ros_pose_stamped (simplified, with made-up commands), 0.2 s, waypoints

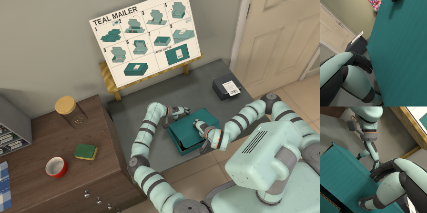R 450 29 888, 22 2 -97, 97 8 22, 46, tips 12 9 105, 18 67 105, 4 68 105. L 590 54 806, -6 -19 -98, -13 98 -18, 60, tips 12 -3 105, 17 -75 105, 3 -76 105. Base. Camera 21 262 1876, 54 -10 -84, -35 -93 -12
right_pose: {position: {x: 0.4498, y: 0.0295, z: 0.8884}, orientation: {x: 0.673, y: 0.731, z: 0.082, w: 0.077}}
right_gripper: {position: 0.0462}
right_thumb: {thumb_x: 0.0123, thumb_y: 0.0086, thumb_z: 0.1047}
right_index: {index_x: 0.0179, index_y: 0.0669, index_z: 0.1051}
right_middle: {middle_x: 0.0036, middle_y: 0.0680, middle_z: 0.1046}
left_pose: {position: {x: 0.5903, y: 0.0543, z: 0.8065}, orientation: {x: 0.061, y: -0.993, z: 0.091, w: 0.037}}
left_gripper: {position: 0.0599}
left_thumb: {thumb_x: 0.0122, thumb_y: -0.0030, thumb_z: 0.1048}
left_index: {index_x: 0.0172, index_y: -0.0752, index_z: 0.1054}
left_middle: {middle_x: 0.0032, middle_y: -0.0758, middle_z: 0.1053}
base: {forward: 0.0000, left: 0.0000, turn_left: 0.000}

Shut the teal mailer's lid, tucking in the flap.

right_pose: {position: {x: 0.4547, y: 0.0292, z: 0.8818}, orientation: {x: 0.676, y: 0.727, z: 0.086, w: 0.079}}
right_gripper: {position: 0.0315}
right_thumb: {thumb_x: 0.0123, thumb_y: 0.0122, thumb_z: 0.1046}
right_index: {index_x: 0.0179, index_y: 0.0651, index_z: 0.1051}
right_middle: {middle_x: 0.0036, middle_y: 0.0676, middle_z: 0.1048}
left_pose: {position: {x: 0.5891, y: 0.0534, z: 0.8068}, orientation: {x: 0.062, y: -0.993, z: 0.092, w: 0.038}}
left_gripper: {position: 0.0601}
left_thumb: {thumb_x: 0.0131, thumb_y: -0.0027, thumb_z: 0.1048}
left_index: {index_x: 0.0178, index_y: -0.0752, index_z: 0.1054}
left_middle: {middle_x: 0.0033, middle_y: -0.0764, middle_z: 0.1050}
base: {forward: 0.0001, left: -0.0001, turn_left: 0.000}
